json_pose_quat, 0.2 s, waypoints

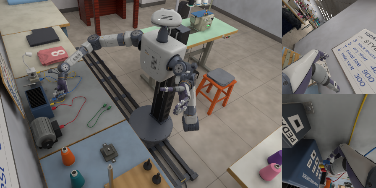R 744 -276 847, 75 65 -9, -13 2 -99, 1, tips 15 35 124, 16 59 126, 7 44 63, -10 43 56, -22 42 51. L 448 433 1268, 96 -23 13, -24 -97 1, 96, tips 15 12 123, 21 -106 124, 4 -106 125, -13 -107 122, -28 -104 102. Base. Camera 940 752 1851, -50 -50 -71, -76 65 8
{"right": {"position": [0.744, -0.276, 0.847], "rotation": [0.629, -0.653, 0.341, -0.247], "gripper": 0.001, "thumb": [0.015, 0.035, 0.124], "index": [0.016, 0.059, 0.126], "middle": [0.007, 0.044, 0.063], "ring": [-0.010, 0.043, 0.056], "little": [-0.022, 0.042, 0.051]}, "left": {"position": [0.448, 0.433, 1.268], "rotation": [0.092, 0.654, -0.076, 0.747], "gripper": 0.096, "thumb": [0.015, 0.012, 0.123], "index": [0.021, -0.106, 0.124], "middle": [0.004, -0.106, 0.125], "ring": [-0.013, -0.107, 0.122], "little": [-0.028, -0.104, 0.102]}, "base": [0.000, 0.000, 0.000]}

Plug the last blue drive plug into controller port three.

{"right": {"position": [0.748, -0.278, 0.848], "gripper": 0.000, "thumb": [0.016, 0.043, 0.122], "index": [0.017, 0.050, 0.123], "middle": [0.006, 0.044, 0.063], "ring": [-0.011, 0.042, 0.057]}}
